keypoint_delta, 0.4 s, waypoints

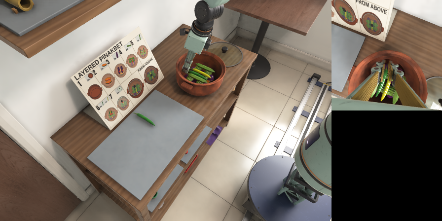R 101 828 870, -19 98 8, 38 0 93, 12. Camera 1703, 0 81 59, 100 1 0

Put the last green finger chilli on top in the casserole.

R488451490500499499500499499
